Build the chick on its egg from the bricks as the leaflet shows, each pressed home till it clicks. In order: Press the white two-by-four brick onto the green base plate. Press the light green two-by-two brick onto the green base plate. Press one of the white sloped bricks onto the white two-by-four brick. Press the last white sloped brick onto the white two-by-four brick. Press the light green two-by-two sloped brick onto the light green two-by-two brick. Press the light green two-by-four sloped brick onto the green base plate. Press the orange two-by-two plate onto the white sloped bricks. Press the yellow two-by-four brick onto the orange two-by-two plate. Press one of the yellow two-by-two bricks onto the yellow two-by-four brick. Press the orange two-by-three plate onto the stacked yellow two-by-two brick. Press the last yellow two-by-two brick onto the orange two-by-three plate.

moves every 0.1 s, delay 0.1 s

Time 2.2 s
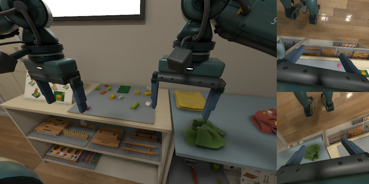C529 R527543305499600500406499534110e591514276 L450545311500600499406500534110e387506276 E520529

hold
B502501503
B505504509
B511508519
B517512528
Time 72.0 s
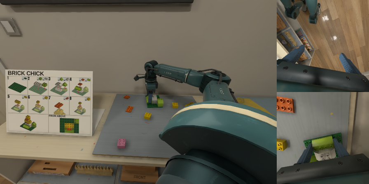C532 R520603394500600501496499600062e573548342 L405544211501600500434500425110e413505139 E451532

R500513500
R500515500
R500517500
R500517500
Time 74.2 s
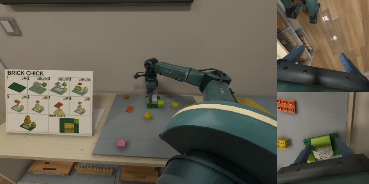C532 R520598394500600501496499600077e573548342 L405544211501600500434500425110e413505139 E451532

R482485506501489499500
R472495510502480498500
R465500512502472498500e467503514
R459503513502466497500e461503514
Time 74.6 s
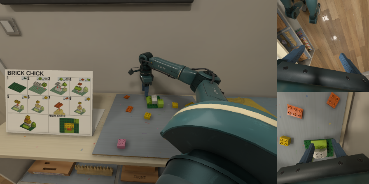C532 R511593397501600503475498597054e566549345 L405544211501600500434500425110e413505139 E451532

R456503515503464497500
R456504515503464496500
R458504514503466496500
R463505512502471496500
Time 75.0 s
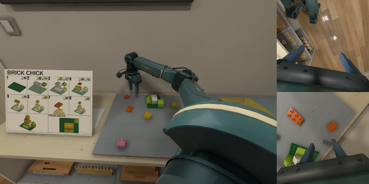C532 R493594403504600507431498572054e549550350 L405544211501600500434500425110e414504139 E451532

R470508510501478497500
R479511507501488499500
R487513504
R495512502
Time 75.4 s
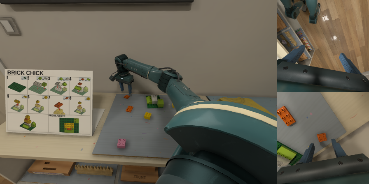C532 R482598407506599509414500551054e534550351 L405544211501600500434500425110e414504139 E451532

R498508501
R500504500
R500501500
hold
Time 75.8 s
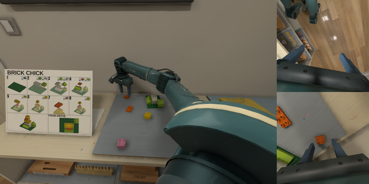C532 R481601407506599509414500551054e532552351 L405544211501600500434500425110e414504139 E451532

hold
R502503499
R504506497
R504510497
R502512498500500500460
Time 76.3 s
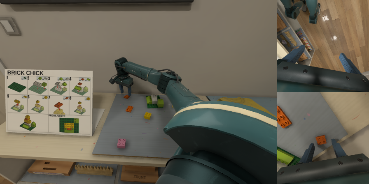C532 R482602407506599510414500552054e534552351 L405544211501600500434500425110e414504139 E451532

R501512499500500500460
R501509500500500500460
R501505500500500500460
R500502500
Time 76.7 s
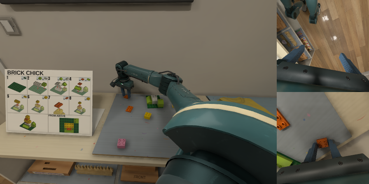C532 R482606406505599510414500552032e535554351 L405544211501600500434500425110e414504139 E451532

hold
hold
R500496500
R502489499500501500500
R510481498500505500500
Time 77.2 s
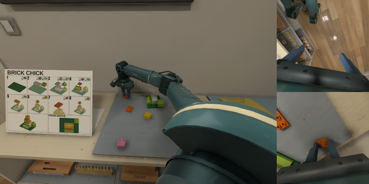C532 R482605406506599510414500552031e535554351 L405544211501600500434500425110e414504139 E451532

R521478495499511500500
R535479492499521500500
R545480489499531500500
R551482487499536500500
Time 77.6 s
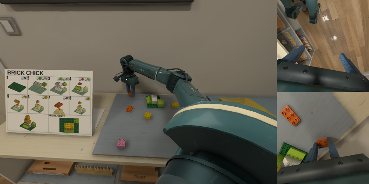C532 R493597403507599508428500569031e543551351 L405544211501600500434500425110e414504139 E451532

R552482486499537500500
R552483487500536500500
R550484488500535499500
R543489489500528499500
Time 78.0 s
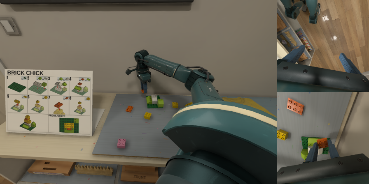C532 R515589398510599504473499596031e561548347 L405544211501600500434500425110e414504139 E451532

R534495491500519499500
R522505495500510499500
R511513498
R503514499
